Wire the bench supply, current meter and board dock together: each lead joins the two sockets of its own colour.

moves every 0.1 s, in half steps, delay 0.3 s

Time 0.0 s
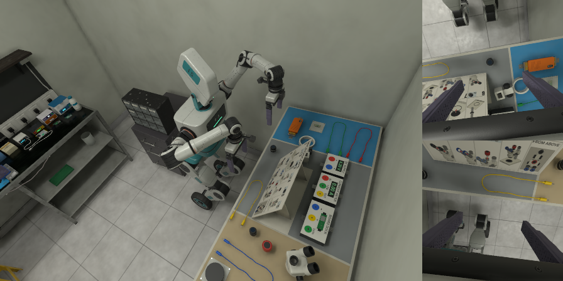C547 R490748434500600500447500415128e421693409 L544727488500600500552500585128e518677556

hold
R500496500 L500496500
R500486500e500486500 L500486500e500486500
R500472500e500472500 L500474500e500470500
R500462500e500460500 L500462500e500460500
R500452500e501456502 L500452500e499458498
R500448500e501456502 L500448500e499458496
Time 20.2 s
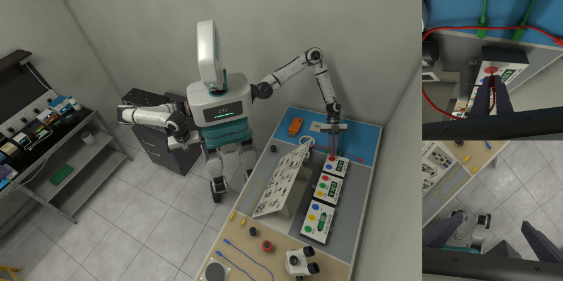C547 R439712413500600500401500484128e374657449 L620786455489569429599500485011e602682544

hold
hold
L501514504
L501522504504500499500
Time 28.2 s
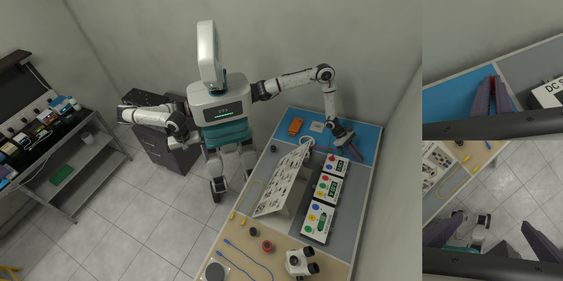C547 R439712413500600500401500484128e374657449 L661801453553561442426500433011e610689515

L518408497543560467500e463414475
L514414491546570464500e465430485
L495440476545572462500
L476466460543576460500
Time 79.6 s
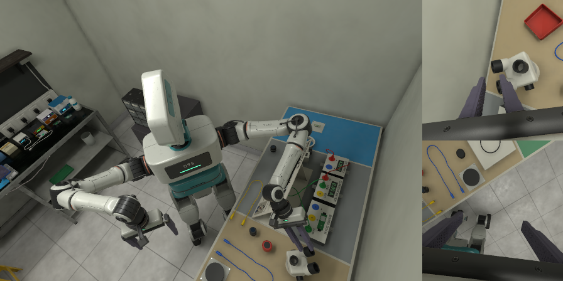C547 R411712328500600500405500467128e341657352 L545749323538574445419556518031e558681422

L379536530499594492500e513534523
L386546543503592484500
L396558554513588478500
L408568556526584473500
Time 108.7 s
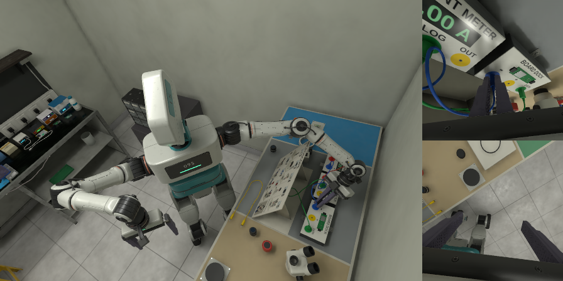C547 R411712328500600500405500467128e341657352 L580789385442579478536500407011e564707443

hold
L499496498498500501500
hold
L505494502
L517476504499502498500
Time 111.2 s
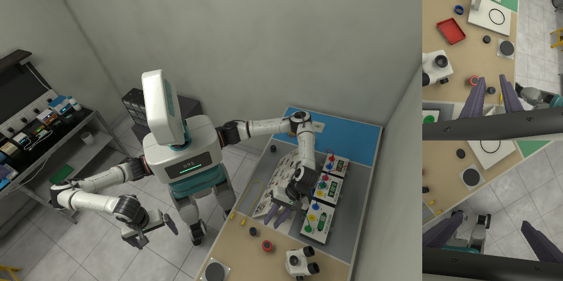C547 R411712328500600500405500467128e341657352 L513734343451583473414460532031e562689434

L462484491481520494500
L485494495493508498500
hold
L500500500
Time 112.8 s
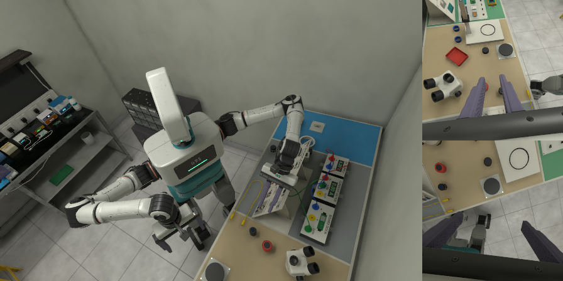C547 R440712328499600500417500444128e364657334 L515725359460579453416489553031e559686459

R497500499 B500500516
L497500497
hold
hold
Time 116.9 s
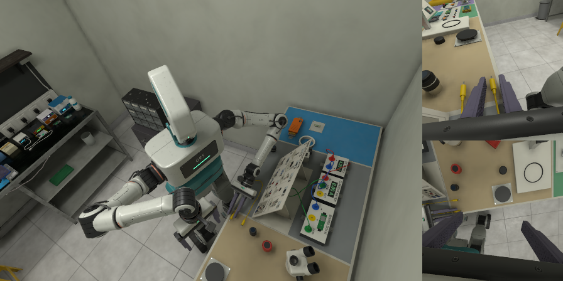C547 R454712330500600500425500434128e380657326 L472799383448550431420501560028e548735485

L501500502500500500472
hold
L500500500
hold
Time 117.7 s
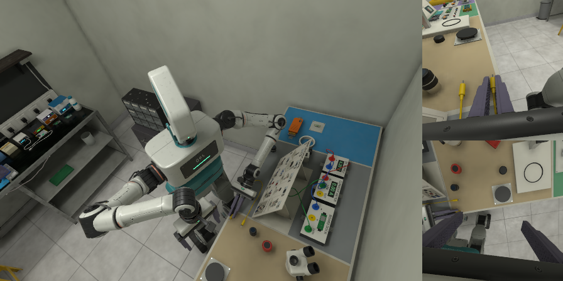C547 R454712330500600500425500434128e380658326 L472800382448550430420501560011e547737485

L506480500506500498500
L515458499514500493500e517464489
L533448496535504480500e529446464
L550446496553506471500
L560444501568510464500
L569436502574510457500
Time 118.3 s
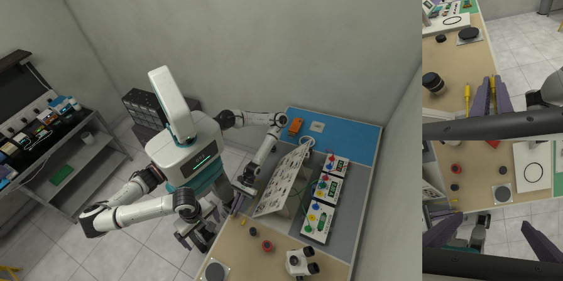C547 R454712330500600500425500434128e380657326 L474796382450554433420500560011e549733484

L556404507555510464500
L532374511525508476500
Re498500501 L512360515498506488500e504420505
L499358515480504499500e503432544
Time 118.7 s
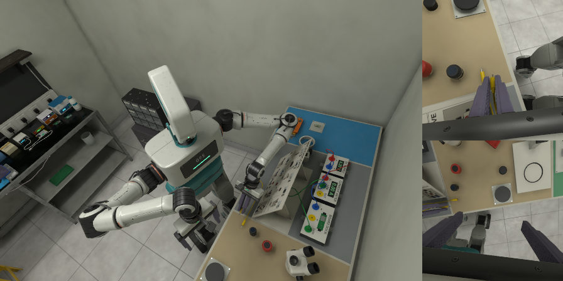C547 R454712330500600500425500434128e380657326 L488781382468591474423491563011e556716462

L491356516470504505500
L485356516462504508500
L482356515458502507500
L482354515456498508500
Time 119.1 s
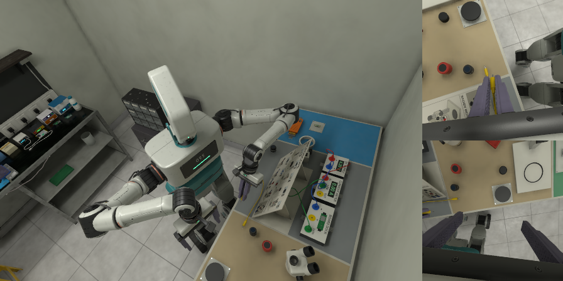C547 R454712330500600500425500434128e380657326 L490755385474593474424498565011e556699460

L488352513458492507500e486472576
L494350513460486507500e484470570
L502348512460478507500e482472560
L511350513460470508500e480472548
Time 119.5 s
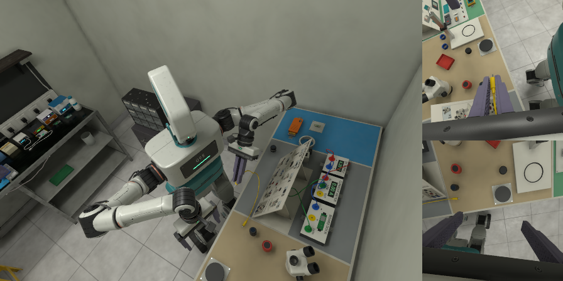C547 R454712330500600500425500434128e380657326 L487723389470580448425514564011e555692477

L521350511462462512500e482470537
L534350511461456517500e481466522
L548352508459448522500e481462518
L560356507455442528500e481460511
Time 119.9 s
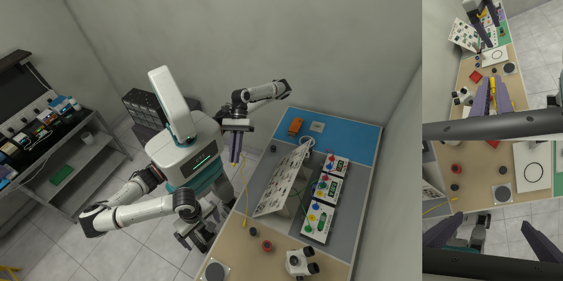C547 R454712330500600500425500434128e380657326 L487691392478559423415527545011e551685490

L571360514451442529500e478462510
L581364523450444527500
L588376542454448519500
L591388560459452511500
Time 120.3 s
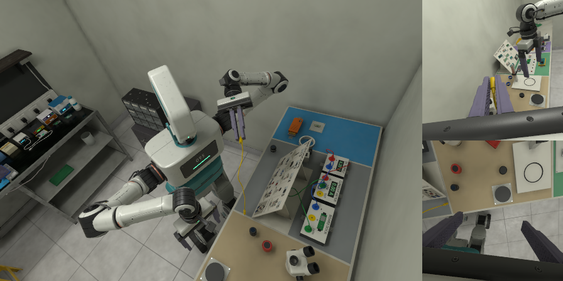C547 R454712330500600500425500434128e380657326 L499655395509527404402517495011e547677494

L591400577468454499500
L591414590476456492500e486498526
L589428601485456484500e487506533
L589438612494456479500e491514533
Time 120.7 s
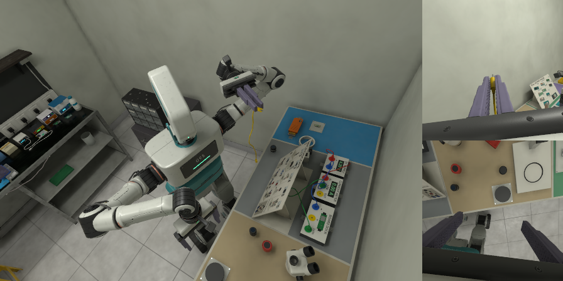C547 R454712330500600500425500434128e380657326 L518629405543499410410497457011e544672496

L588448616501456474500e493524533
L587458619503458473500e496538536
L593468617504460475500e498554539
L598474613500462477500e496566542
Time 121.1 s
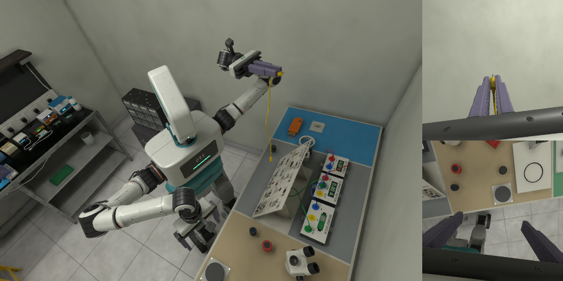C547 R454712330500600500425500434128e380657326 L538613428568484429428503431011e541673502

L602484607497468480500e492580546
L608492601494472483500
L612500595493476486500
L614508588489480489500
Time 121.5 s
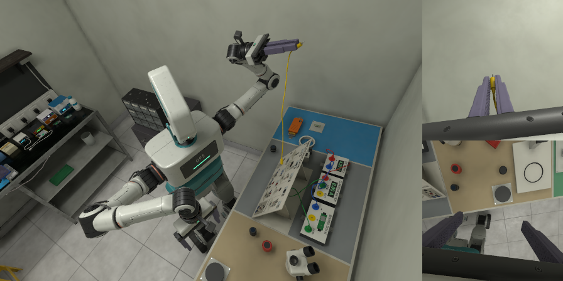C547 R454712330500600500425500434128e380657326 L558607453582471450452515413011e541684511

L616514582486484490500
L619518577486488492500
L621526572486490497500
L623530567483492500500e486530509
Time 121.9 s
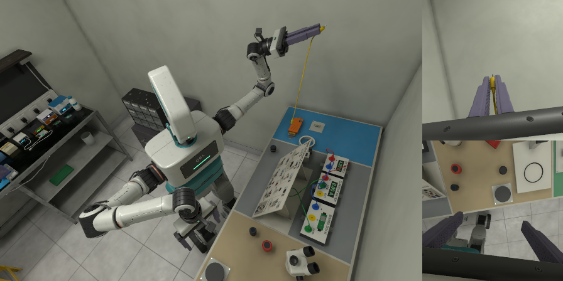C547 R454712330500600500425500434128e380657326 L580607471586462465467514406011e536702520

L623536561480496503500
L624542556480498503500
L621556551478500508500
L617568544474502512500
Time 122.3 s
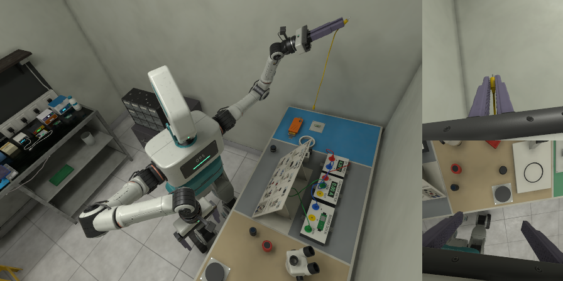C547 R454712330500600500425500434128e380657326 L610613489587456477476502403011e531712525

L607584535469506520500
L596602524466508528500
L575620506462510536500e501508497
L551636487459512545500e497516499
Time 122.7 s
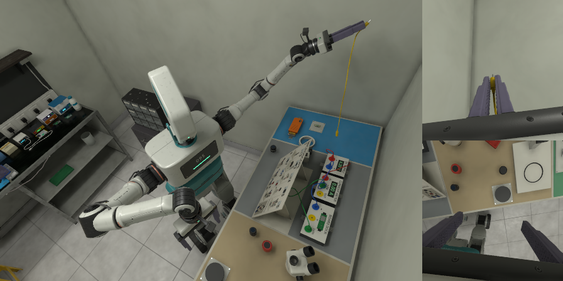C547 R454712330500600500425500434128e380657326 L636627500590459484475483405011e530713526

L523644470458514552500e491522504
L501648457459514556500
L483646444467514559500
L475642434474518561500
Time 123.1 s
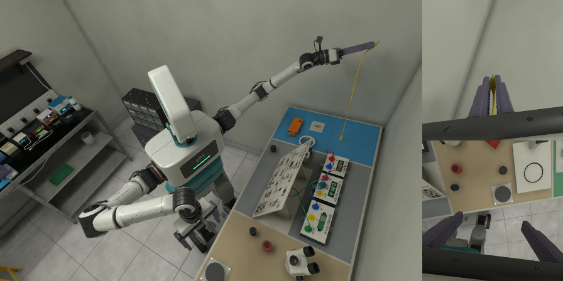C547 R454712330500600500425500434128e380657326 L650654500597482485478449417011e530714525

L468636425488524558500e502498499
L461630414501534553500e509494495
L455614402517552541500e511488494
L447600394527568526500e517484489
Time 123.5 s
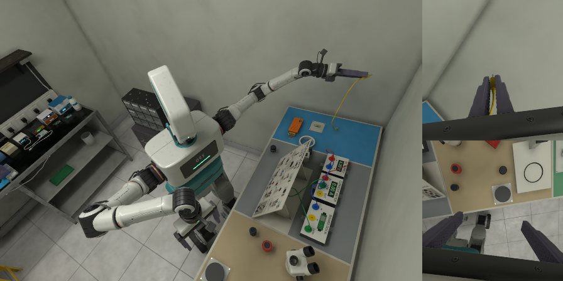C547 R454712330500600500425500434128e380657326 L648682489596515476495427432011e527717527

L444578391532580505500
L446560394530588484500
L446554396530588472500
L446556396530586465500
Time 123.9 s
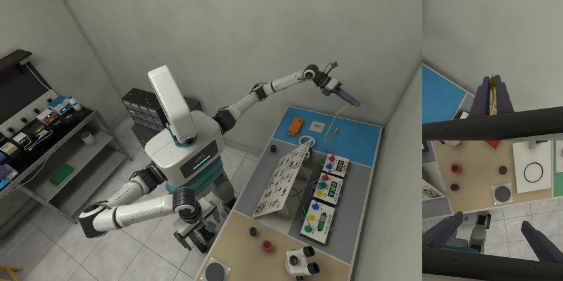C547 R454712330500600500425500434128e380657326 L636710466568548445486435425011e529716526

L446562394538582464500
L447568398548578467500
L449574404562570477500
L454578412572562488500e565410394
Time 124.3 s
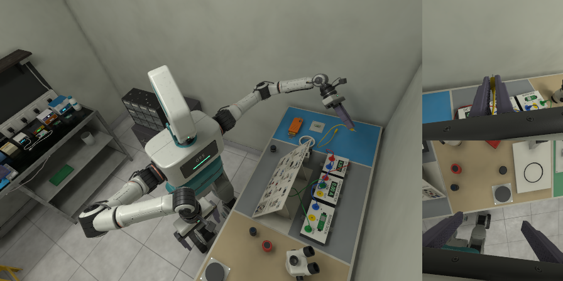C547 R454712330500600500425500434128e380657326 L625723443535554423430461440011e534711522

L460578421580554496500e563406361
L463572429584546501500e557432327
L460576432583542505500e544474304
L460578434577540507500e524512290
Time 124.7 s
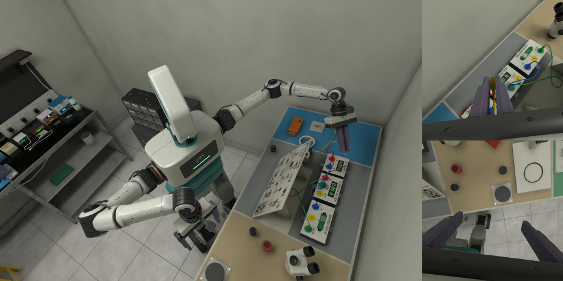C547 R454712330500600500425500434128e380657326 L614739423508583446403493475011e546696506

L450584442572538505500e501534303
L437590447570538499500e477546325
L433590459562532490500
L434588473548524480500
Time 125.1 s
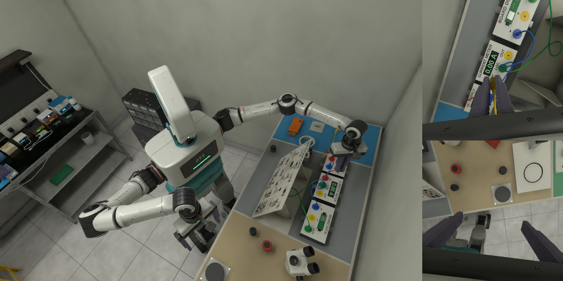C547 R454712330500600500425500434128e380657326 L607753411496600495400496501011e555688465

L448576487531518480500
L468562495517510489500
L486542497507504495500
hold
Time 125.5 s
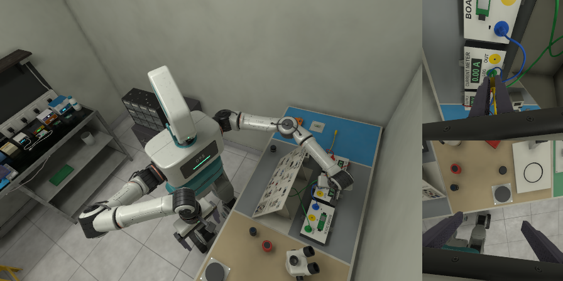C547 R454712330500600500425500434128e380657326 L593773402506591541403497522011e550697437

L499502498
hold
hold
L502510499
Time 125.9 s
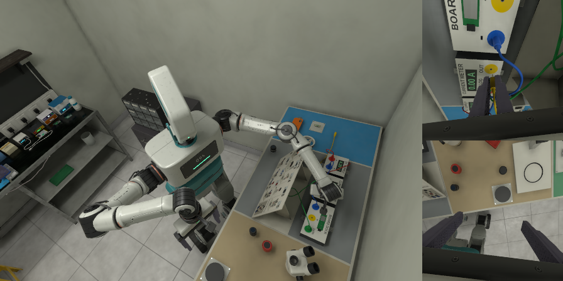C547 R454712330500600500425500434128e380657326 L589783401514586548404500527011e549701433

L501518497
L501518497
L501514497
L500512500
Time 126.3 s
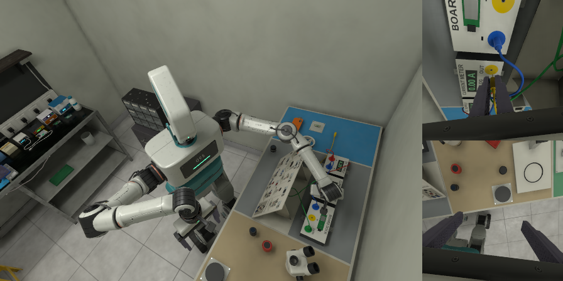C547 R454712330500600500425500434128e380657326 L589784401513587548404500527011e549702433

L500510500
L500510500
L498514501499500503500
L498518501
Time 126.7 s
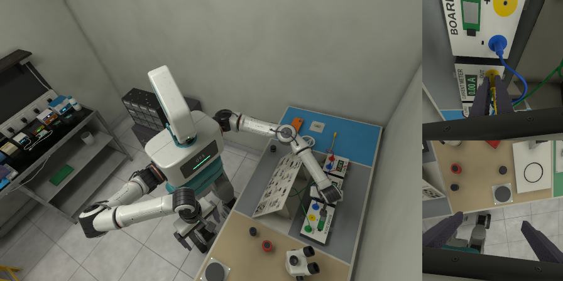C547 R454712330500600500425500434128e380657326 L589787401513587548404500527011e548704432

L498522501
L496524501499500503500
L496530501
L496524501498500505500
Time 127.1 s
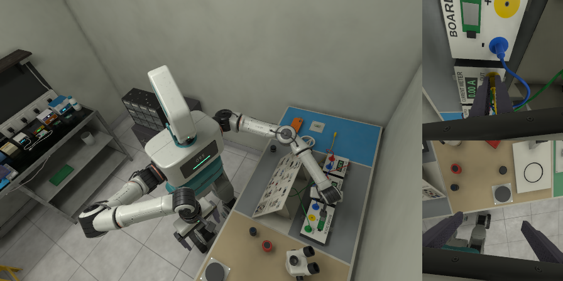C547 R454712330500600500425500434128e380657326 L589789401513587548404500527011e548706432

L496522501
L498516501499500503500
L498508501498500501500
L498502501498500501500
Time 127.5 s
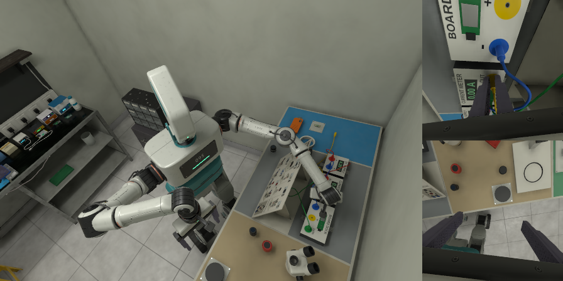C547 R453712330500600500425500434128e380657326 L589790401513587548404500527011e547707431

L500498500
L500496500500498500500
hold
hold
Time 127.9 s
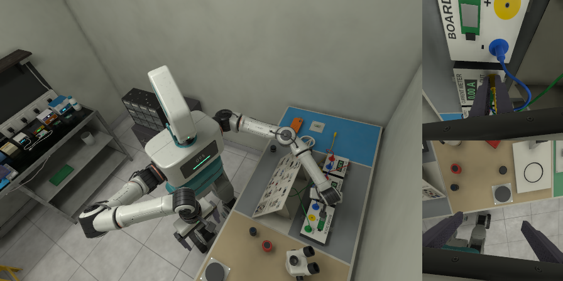C547 R454712330500600500425500434128e380657326 L589790401513587548404500527011e548707431

L500496500500500500520
hold
hold
hold
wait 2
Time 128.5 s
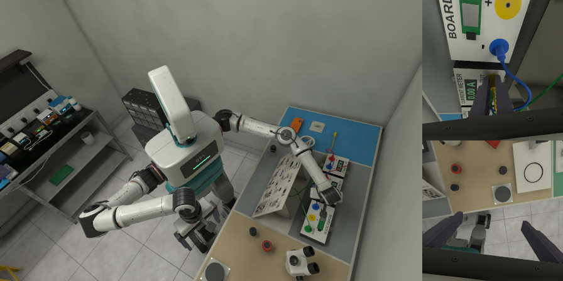C547 R454712330500600500425500434128e380657326 L589790401513587548404500526011e548706431

L499492496
L496472489497500499500
L501446487486496497500
L512422493469490497500
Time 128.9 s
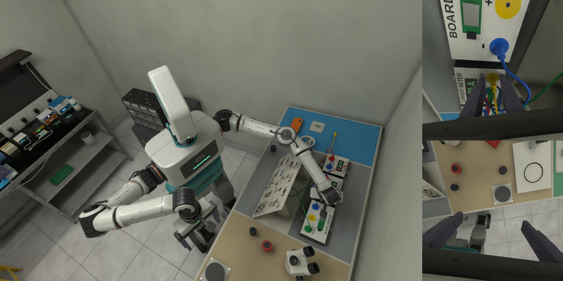C547 R454712330500600500425500434128e380657326 L589790401513587548404500526031e548706431

L526412512451482495500
L538418533434474495500
L550428554431464492500
L558438576439452486500
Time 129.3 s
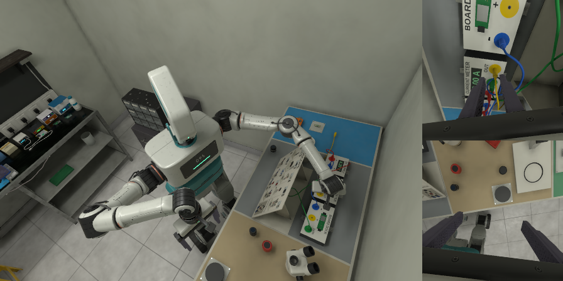C547 R454712330500600500425500434128e380657326 L590776398513593534402506521031e551698439

L567450594456440480500
L571464610477428472500
L575478619494420466500e478510572
L580492622501416463500e486508542
